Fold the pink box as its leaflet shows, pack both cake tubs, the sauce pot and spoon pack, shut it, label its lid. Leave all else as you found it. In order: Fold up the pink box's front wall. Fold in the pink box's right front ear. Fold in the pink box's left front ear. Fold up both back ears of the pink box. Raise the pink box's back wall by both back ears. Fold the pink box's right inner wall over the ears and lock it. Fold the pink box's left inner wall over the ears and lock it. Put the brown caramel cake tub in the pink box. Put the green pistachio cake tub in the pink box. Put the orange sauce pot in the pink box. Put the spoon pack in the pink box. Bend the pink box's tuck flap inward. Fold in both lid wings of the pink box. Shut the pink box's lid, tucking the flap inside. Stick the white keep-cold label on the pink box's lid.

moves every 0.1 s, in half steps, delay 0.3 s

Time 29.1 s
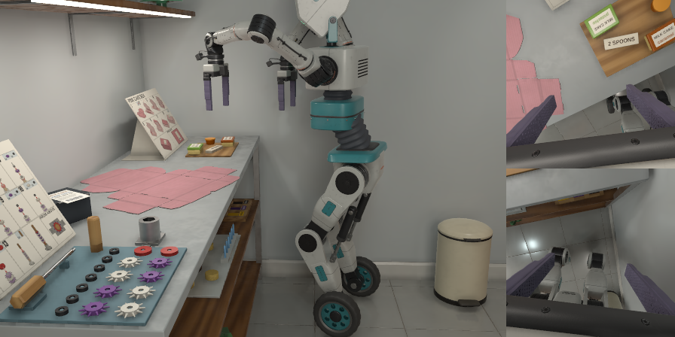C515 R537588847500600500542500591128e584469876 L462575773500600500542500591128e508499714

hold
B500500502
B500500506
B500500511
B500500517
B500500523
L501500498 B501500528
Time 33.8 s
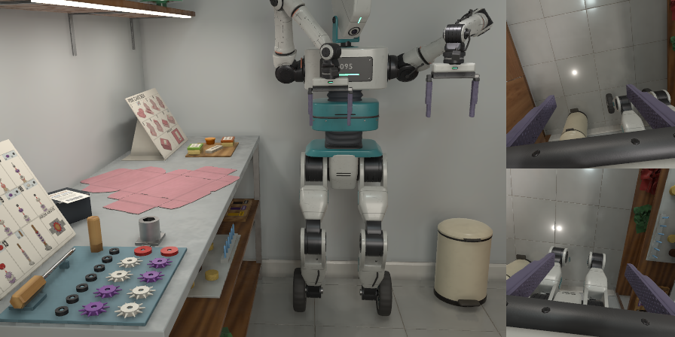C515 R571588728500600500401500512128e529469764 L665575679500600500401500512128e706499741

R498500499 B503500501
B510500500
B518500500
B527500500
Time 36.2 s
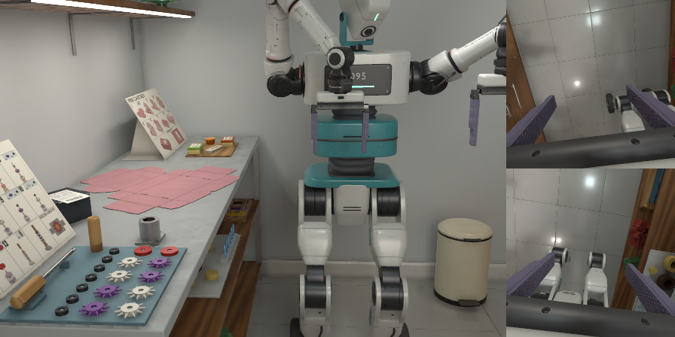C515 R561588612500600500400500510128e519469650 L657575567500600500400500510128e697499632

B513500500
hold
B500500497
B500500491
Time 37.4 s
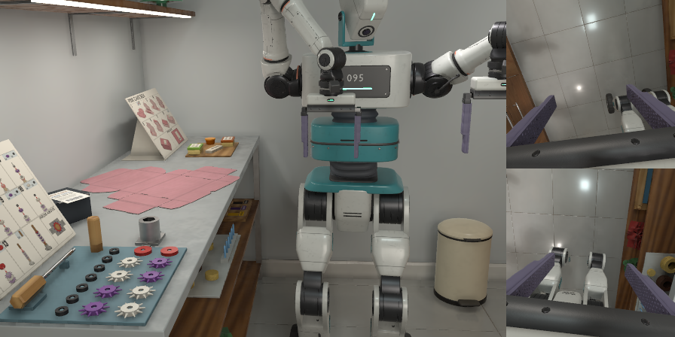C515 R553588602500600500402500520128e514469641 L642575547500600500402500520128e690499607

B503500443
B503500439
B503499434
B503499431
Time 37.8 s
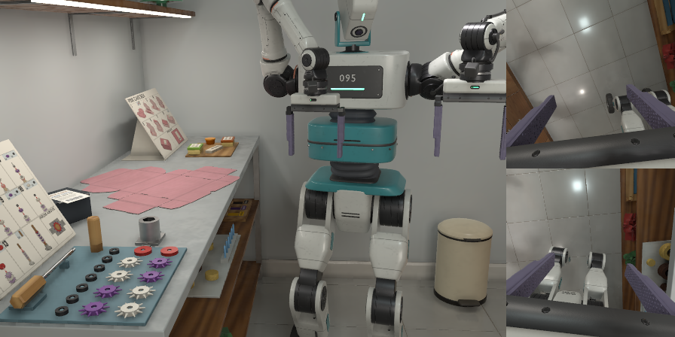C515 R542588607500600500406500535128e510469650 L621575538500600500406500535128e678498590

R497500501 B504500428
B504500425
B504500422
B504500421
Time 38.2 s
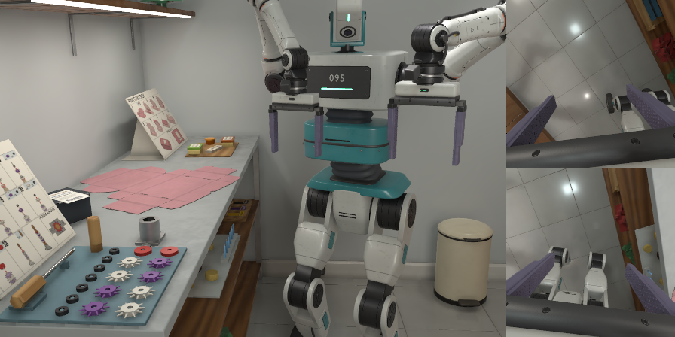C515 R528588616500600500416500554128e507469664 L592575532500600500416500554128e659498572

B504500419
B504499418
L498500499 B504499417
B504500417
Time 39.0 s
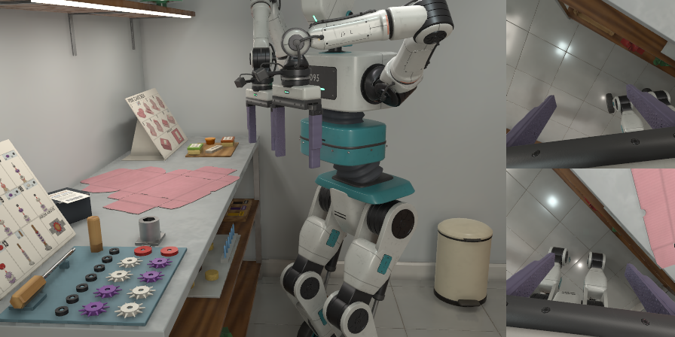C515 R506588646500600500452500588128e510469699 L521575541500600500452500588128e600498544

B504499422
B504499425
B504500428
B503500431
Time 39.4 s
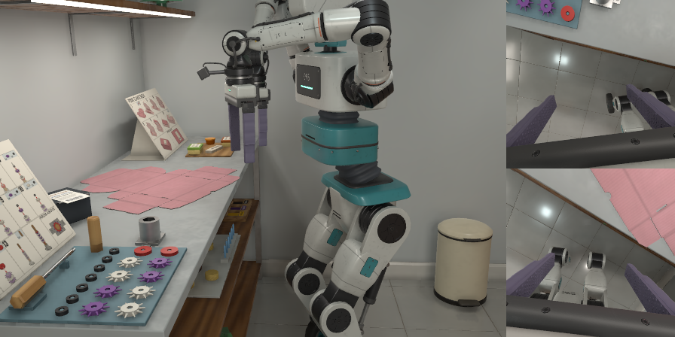C515 R501588664500600500476500597128e519469714 L489575559500600500476500597128e566498542

L503500499 B503500434
B503500438
B503500442
B503500446
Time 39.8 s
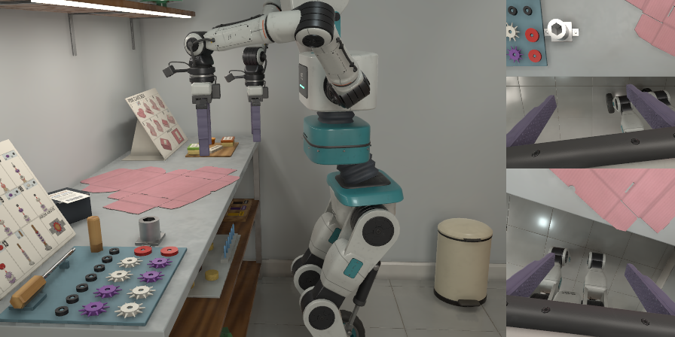C515 R501588681500600500498500600128e529469726 L466575581500600500498500600128e537498548

B503500451
B502500457
B502500462
R501500498 L501500498 B502500467
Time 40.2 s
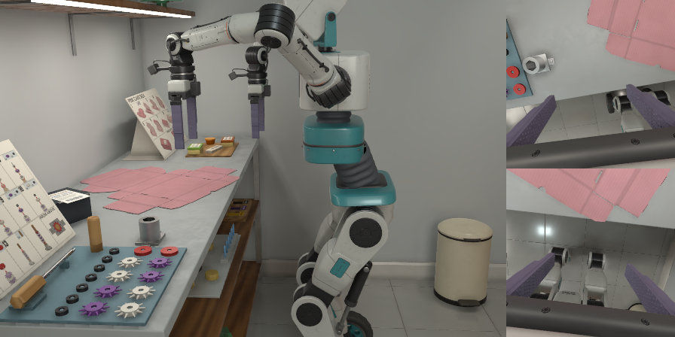C515 R503588694500600500516500599128e540469734 L452575602500600500515500599128e514498557

B501500473
R498500499 B501500479
B501500484
L501500498 B500500490
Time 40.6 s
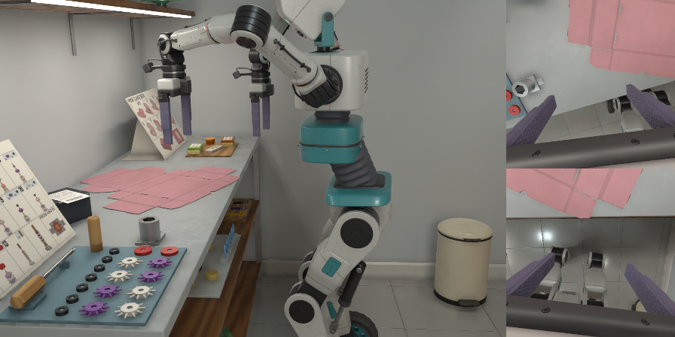C515 R506588702500600500527500596128e547469738 L444575616500600500526500596128e500498565

hold
R501500498
hold
hold
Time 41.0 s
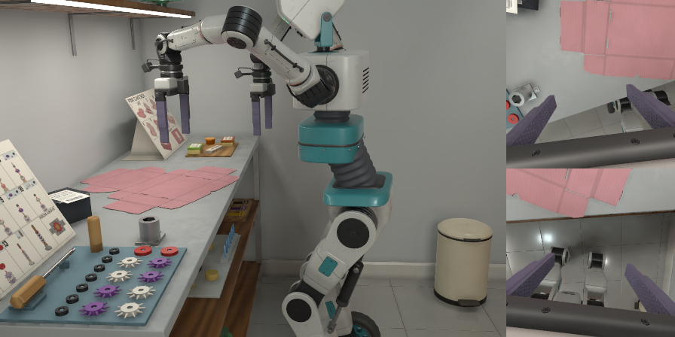C515 R507588705500600500531500595128e550469739 L442575622500600500531500595128e495499569

hold
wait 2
L500500496
L499498487
L499496476500498500500e513500488
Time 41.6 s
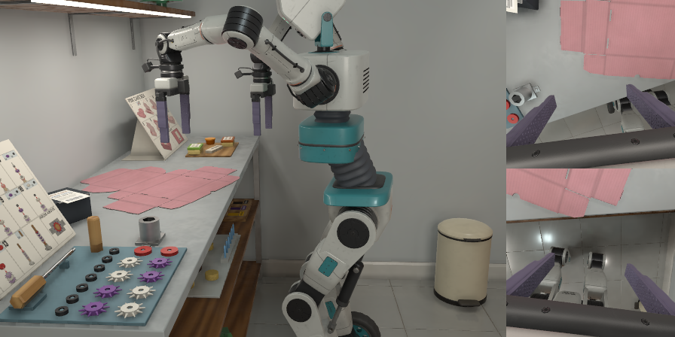C515 R507588704500600500531500595128e550469739 L442575621500600500530500595128e495499569

L500494468502496501500e517498483
L500494461e521500478
L503494454503498499500e525504475
L506496446503496499500e529508470
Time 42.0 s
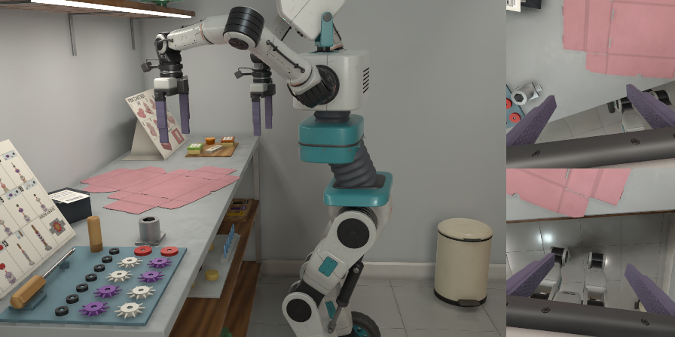C515 R507588704500600500531500595128e550470739 L442575618500600500530500595128e497499567

L507498443505496498500e532510467
L511500440505498498500e535512466
L514504441508498497500e535518464
L520510443510498495500e536524463
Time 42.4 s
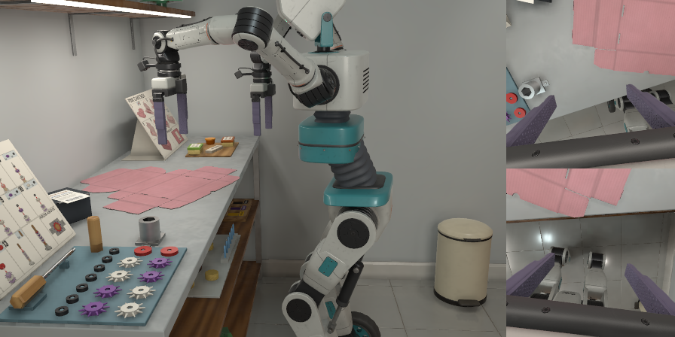C515 R507588704500600500531500595128e550469739 L443573608500600503527497596128e502500561

L525516447510500495500e536530463
L527522453513504494500e533536464
L530530462516508493500e530542467
L532536474518510492500e527548470
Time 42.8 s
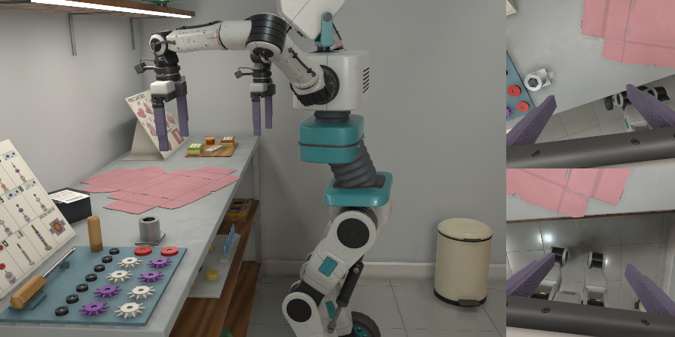C515 R507588704500600500531500595128e550469739 L446574595502599510526490596128e510504553

L533540487522512493500e522554472
L532544500522516493500e516556476
L532546512524520492500e507560481
L531546525524524492500e499564487
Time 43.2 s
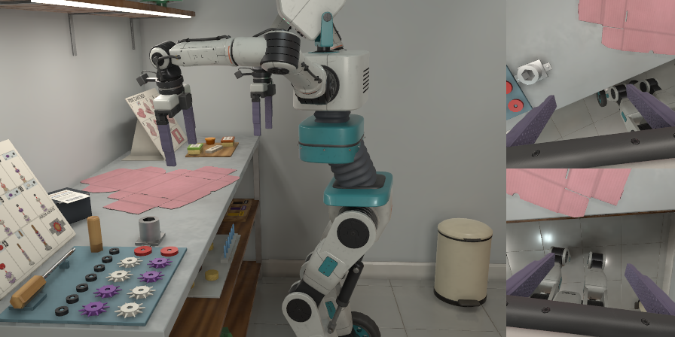C515 R507588704500600500531500595128e550470739 L453581587508597522530476592128e518515545

L526546538526528495500e490568492
L515548551526534499500e477574499
L492554565525538508500e460586510
L472558577523542513500e444586523
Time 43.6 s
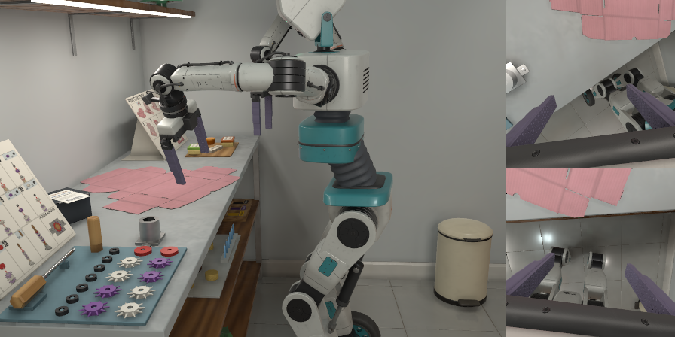C515 R507588704500600500531500595128e550469739 L459591589517591539541458581128e520528540

L462554586521544519500e434574537
L455546600519548522500e425566550
L456538603515546523500e423556560
L454526602510542523500e425538565
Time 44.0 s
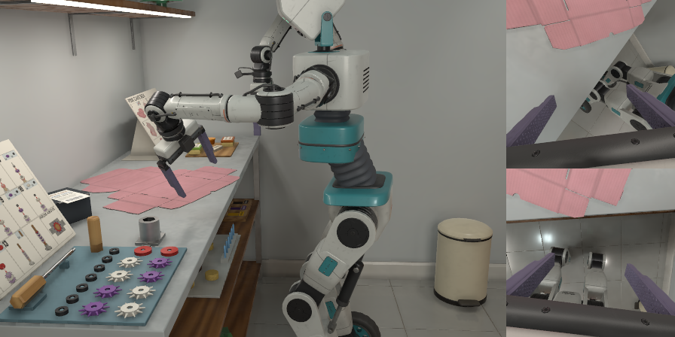C515 R507588704500600500531500595128e550469739 L459602603526583549563446557128e511546543

L456518601508542524500e428520569
L459508600503542525500e431508574
L460502596501540526500e436498576
L465496589498540527500e443488574
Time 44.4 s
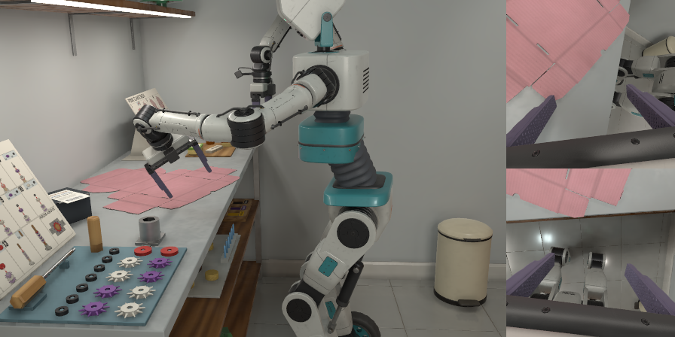C515 R507588704500600500531500595128e550469739 L449611625531582549586454523128e494558556

L468492582496538526500e451480571
L471488575494536526500e455476571
L472484566495534524500e464472565
L475482559493530523500e470470561
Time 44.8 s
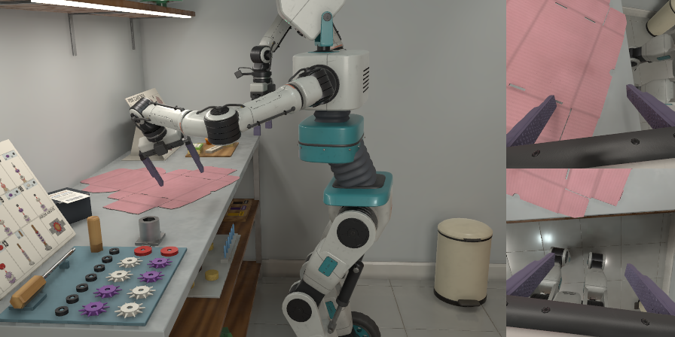C515 R507588704500600500531500595128e550469739 L440612647529587540595471492128e479558573

L478480551491526522500e477470553
L479480543492524521500e481470548
L482482536493520517500e486472542
L487484529495516513500
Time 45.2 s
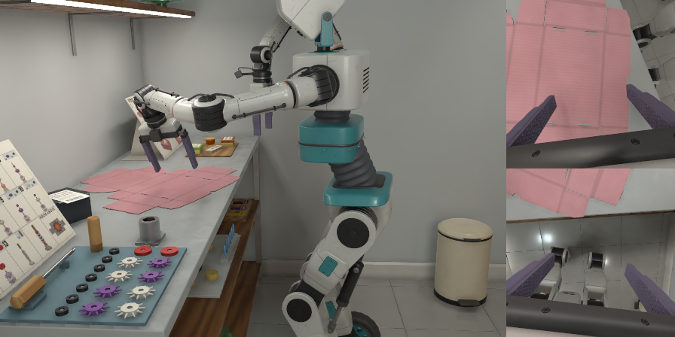C515 R507588704500600500531500595128e550469739 L434608662522593528594488467128e471552589

L488488519496512511500
L492492514497508507500
L497496507499504504500
L499498502
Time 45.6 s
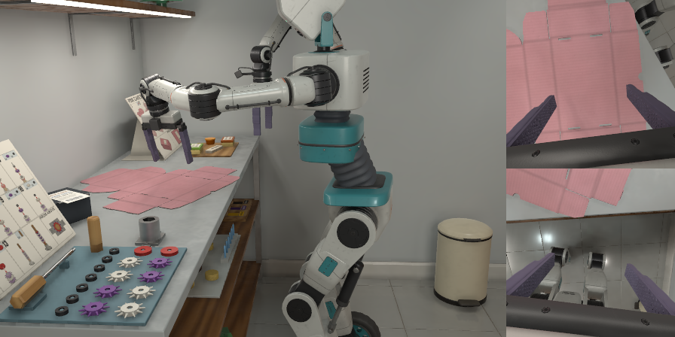C515 R507588704500600500531500595128e550469739 L430604670514597520588497453128e467546598

hold
hold
hold
R499500497
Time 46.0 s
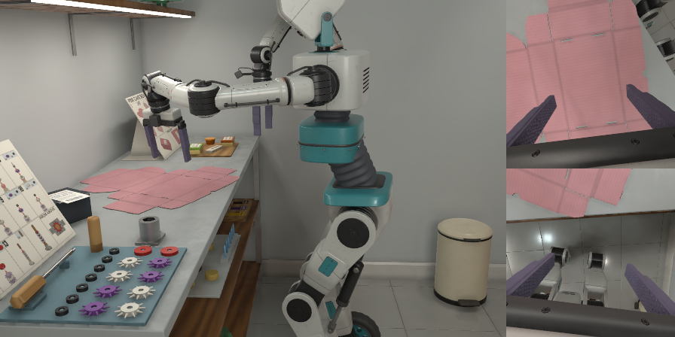C515 R507588704500600500531500595128e550469739 L429603672511598518586500449128e467545601

R499502487496504500500
R495504468489512500500
R491506447481522499500
R487506424473532498500
R483502405467542498500
R474496389461550496500
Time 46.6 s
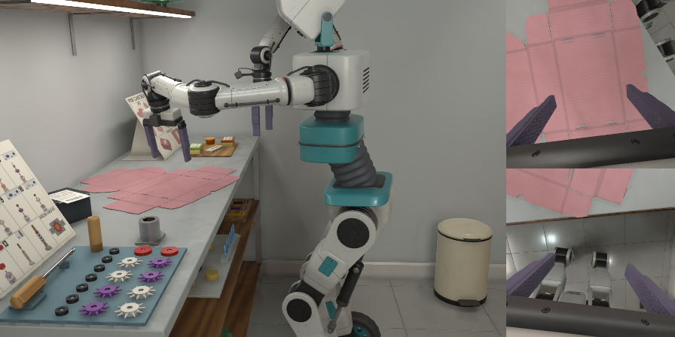C515 R507589701500600496535504594128e549470739 L429603672511598518586500449128e467545600

R468490374454560491500
R460480366448570484500
R449468366443580476500
R439458371440588468500
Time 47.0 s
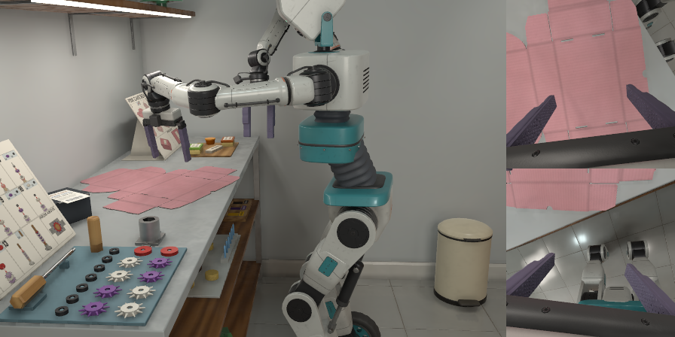C515 R503589681497596473562523575128e542473739 L429603672511598518586500449128e467545600

R428452382437596458500
R414452400436602449500
R405458424434606442500
R402470453435610436500
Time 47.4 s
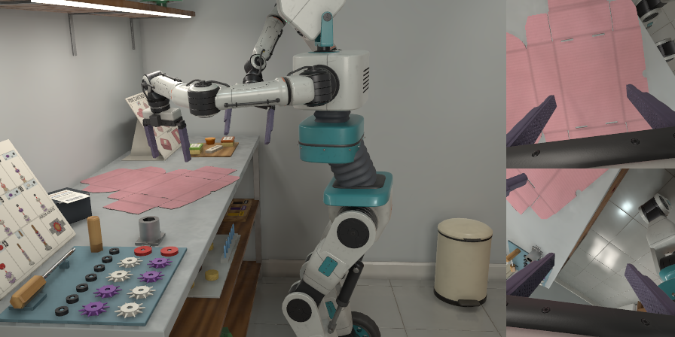C515 R492583651486579441595528514128e532480740 L429603672511598518586500449128e467545600

R405490480436612428500
R414514505440612423500
R432540527443614420500
R456562541450612418500
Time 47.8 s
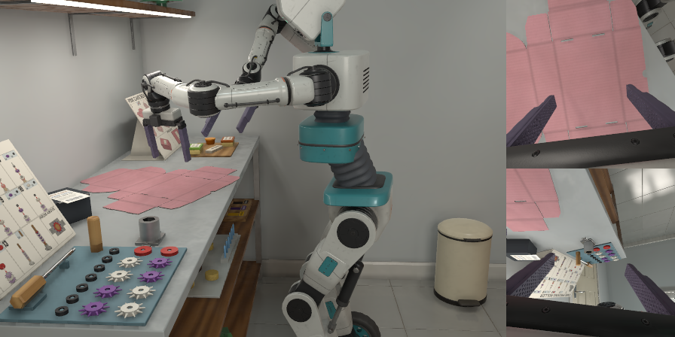C515 R472574634460558429574474438128e521492740 L429603672511598518586500449128e467545600

R484576552458608419500
R505576558469602426500e474566496
R518570563479596434500e478566502
R533560564489586440500e484556502
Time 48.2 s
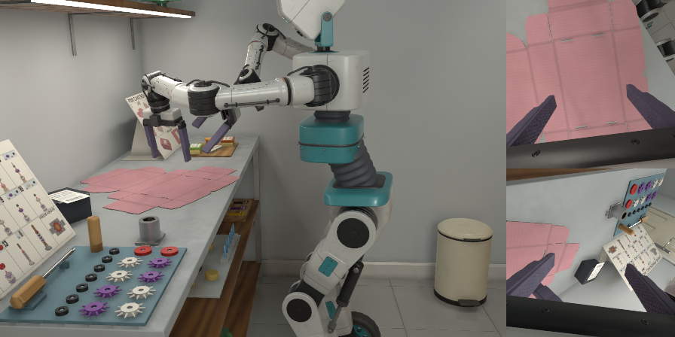C515 R457582639442563448477426437128e510508740 L429603672511598518586500449128e467545600

R542546563496576445500e489548502
R545532560502566451500e492540503 L500500500
R549522556506556457500e494534500
R553516546506546462500e496532505
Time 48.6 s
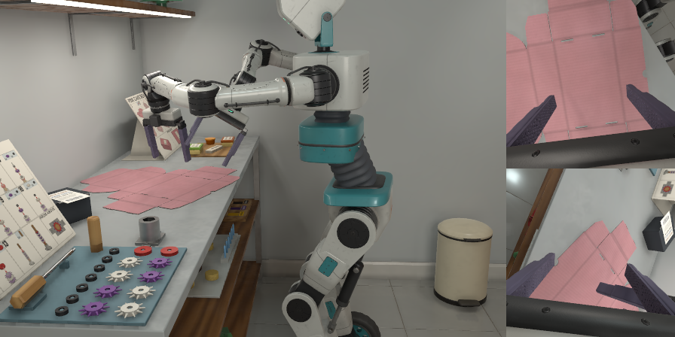C515 R461598652453585476413450493128e506522740 L429603672511598518586500449128e467545600

R549510539507536466500e497528503
R543504532507530471500e499520504
R536502523507522477500e499514502
R527500515505516482500e499512502
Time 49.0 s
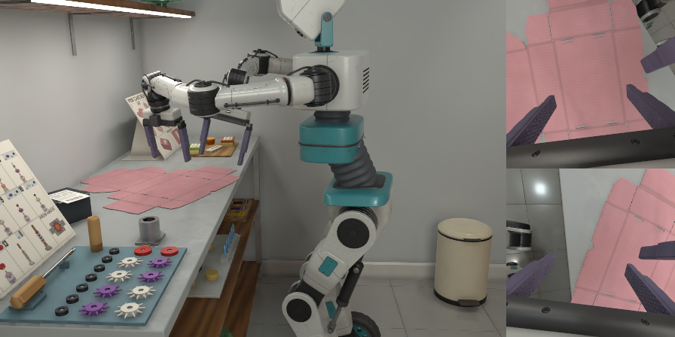C515 R472603664479597494408482533128e504530741 L429603672511598518586500449128e467545601

R516500508502508488500
R507500505501504496500
hold
hold
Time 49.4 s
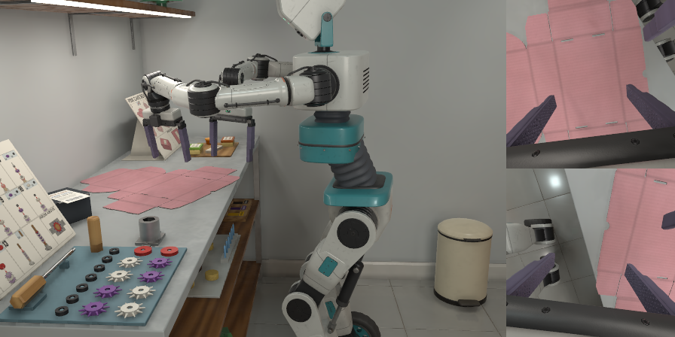C515 R480604670497600500413497550128e504534742 L429603672511598518586500449128e467545601

hold
B506500501
B520500502
B535500503
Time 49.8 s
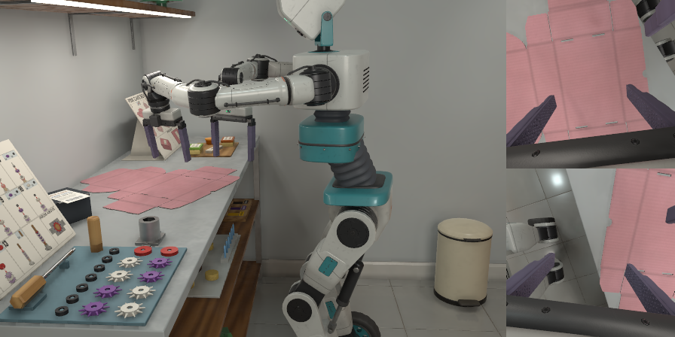C515 R481604670498600501414498551128e504534742 L429603672511598518586500449128e467545601

B542500504
B539500504
B526500503
hold
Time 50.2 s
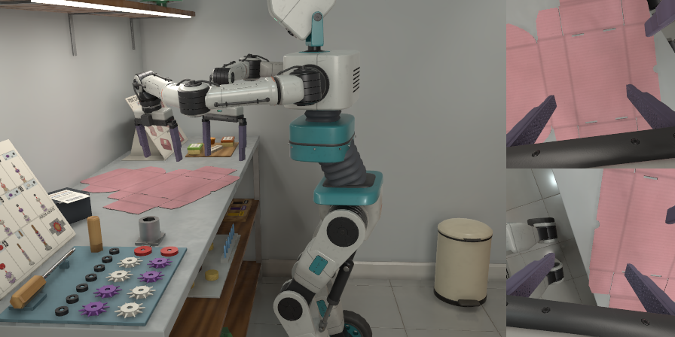C515 R471604673498600501414498551128e496534744 L419603674510598518587500450128e460545602

hold
hold
hold
hold
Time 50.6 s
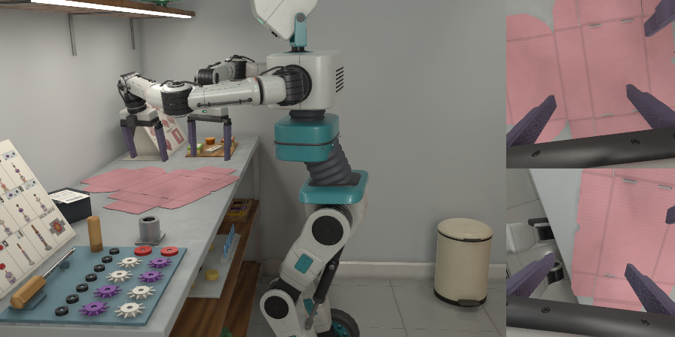C515 R462604675499600501413498550128e483534747 L410603676511598518587499451128e449545605

hold
R500500500500500500468
R500500500
hold
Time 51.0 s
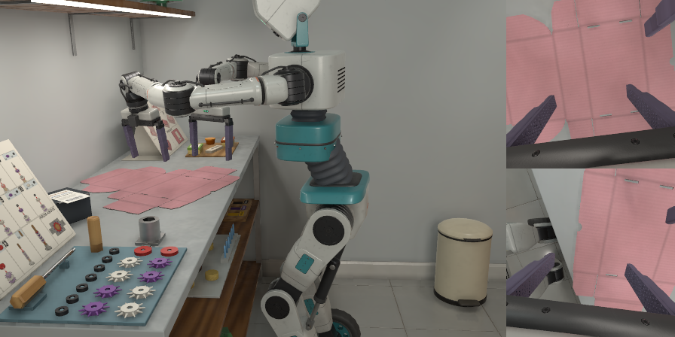C515 R463604675498600501413498550128e484534747 L410603676511598518587500451128e449545605

hold
hold
hold
R500500500500500500494
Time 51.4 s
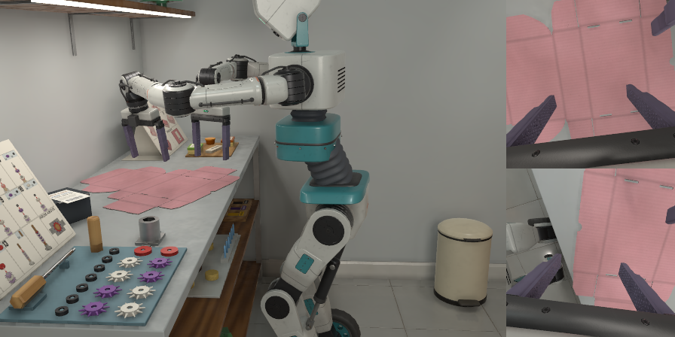C515 R463604675498600501413498550096e484534747 L410603676511598518587500451128e449545605

hold
R500502500 L500502500
R500532500 L500532500
R501574498 L501576498
